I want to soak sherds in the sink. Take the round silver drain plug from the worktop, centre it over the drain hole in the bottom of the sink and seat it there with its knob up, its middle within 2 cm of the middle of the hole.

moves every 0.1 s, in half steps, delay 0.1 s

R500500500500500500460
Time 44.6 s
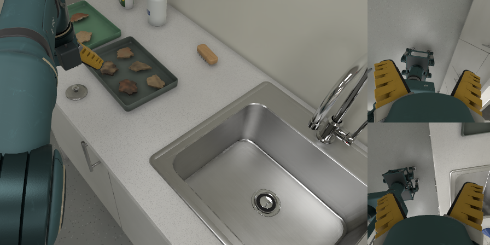C551 R452612364500600500575500566087e467566280 L352635320500600500575500566087e356575236

R496508512500504500460
R489522531503512501460
R479540554504520500500
R471552572505526502471
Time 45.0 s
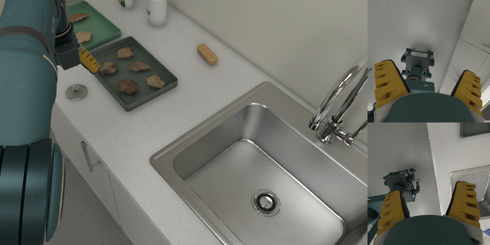C551 R451614368500600501579500562065e466567283 L352635320500600500575500566087e356575236

R466558581505528502500
R465562584507530501500
R465560584507530501500
R465562584507530501500
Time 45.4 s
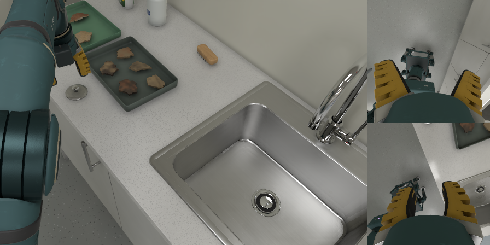C551 R444626384499600505589498545048e461573297 L352635320500600500575500566087e356575236

R466562585507530501500
R465560584507528501500
R465562584507530501500
R467564583508530503500
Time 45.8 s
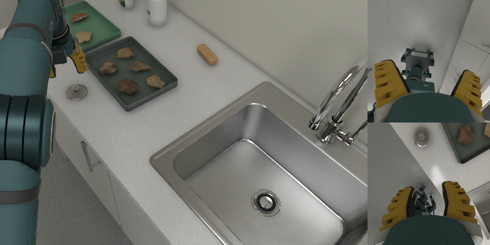C551 R437639401500600509597498525048e453584312 L352635320500600500575500566087e356575236

R469570582508530503500
R473572576507528501500
R475574566507528501500
R481576558507530501500
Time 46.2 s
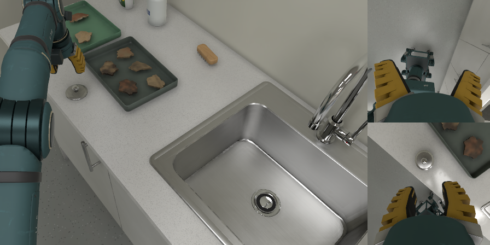C551 R431653417501599513600499504048e444602326 L352635320500600500575500566087e356575236

R489566541507528501500
R494556526507524501500
R499532513504516500500
R500514504
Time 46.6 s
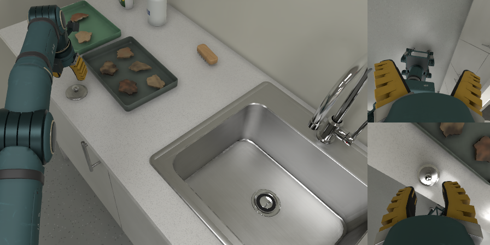C551 R429666424502599516599500486048e440617333 L352635320500600500575500566087e356575236

hold
hold
R500504500
R500526504
R499554507
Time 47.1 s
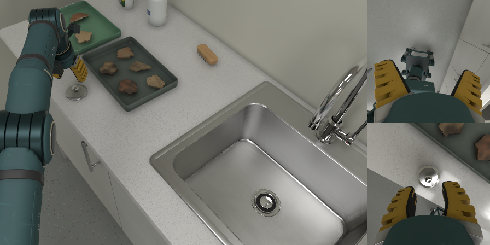C551 R429667425503599517599500485048e439619333 L352635320500600500575500566087e356575236

R499568509
R500564511501500502460
R501546508
R502530506
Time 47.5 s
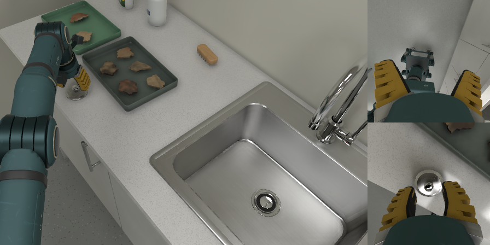C551 R428679426503599516599500485048e439625335 L352635320500600500575500566087e356575236

R501512502
hold
hold
hold
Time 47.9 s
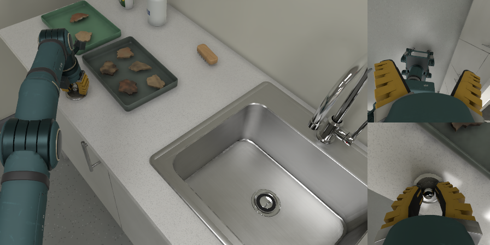C551 R429682427502599517599500485016e439627336 L352635320500600500575500566087e356575236

hold
hold
R500502500500500500496
hold
hold
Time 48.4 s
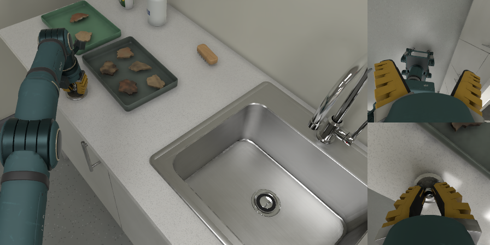C551 R429682427502599517599500485015e439627336 L352635320500600500575500566087e356575236

R500482500499504498500
R502460499499508498500
R512436493502512499500
R533430484500514500500
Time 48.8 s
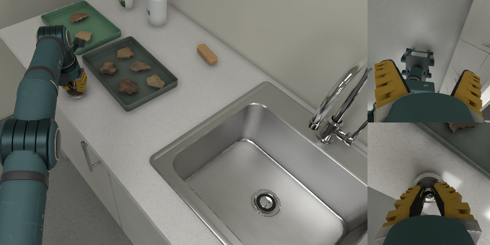C551 R429679427503599516598500482014e439626335 L352635320500600500575500566087e356575236

R561446470500516500500
R585474459500516500500
R598492453500516500500
R599498453500516500500
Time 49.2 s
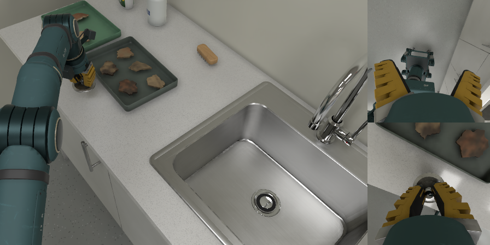C551 R440669422505598517596500471014e445610330 L352635320500600500575500566087e356575236

R599504453498516501500
R598504453498516501500
R601504452500516500500
R601504452500516500500
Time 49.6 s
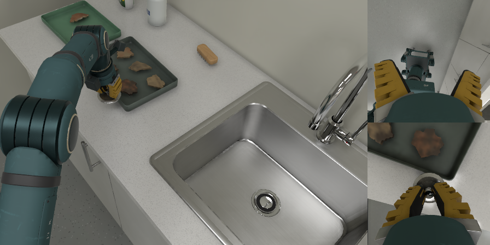C551 R460669412507599516592500461014e455598323 L352635320500600500575500566087e356575236

R599504451500516500500
R601504452500518500500
R599504453500516500500
R598504453497516499500
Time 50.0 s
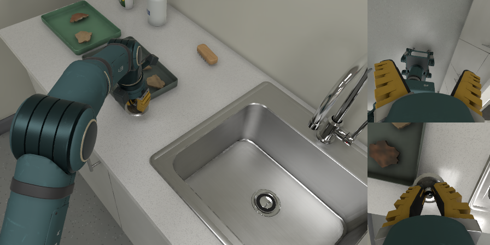C551 R481670402508598516587500450014e464592317 L352635320500600500575500566087e356575236

R601504452497516499500
R599504453500516500500
R599504453500516500500
R599504451500516500500
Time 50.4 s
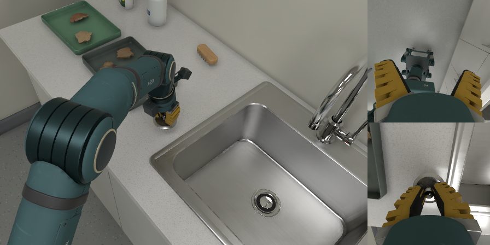C551 R502671393510599514580500441014e472589312 L352635320500600500575500566087e356575236

R601504452500516500500
R599504453500516500500
R596504454500516500500
R592504456500516500500
